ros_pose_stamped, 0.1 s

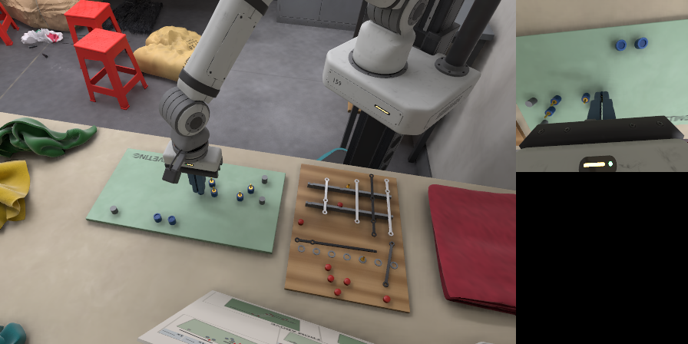R 669 -14 41, 0 0 -100, 63 -78 0, 3. Base. Camera 869 408 650, -42 -47 -77, -76 65 2
pose: {position: {x: 0.6691, y: -0.0144, z: 0.0411}, orientation: {x: 0.942, y: 0.335, z: 0.000, w: 0.001}}
gripper: {position: 0.0025}
base: {forward: 0.0000, left: 0.0000, turn_left: 0.000}

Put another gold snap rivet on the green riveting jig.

pose: {position: {x: 0.6683, y: -0.0145, z: 0.0398}, orientation: {x: 0.942, y: 0.335, z: 0.000, w: 0.001}}
gripper: {position: 0.0135}
base: {forward: -0.0001, left: 0.0000, turn_left: 0.000}
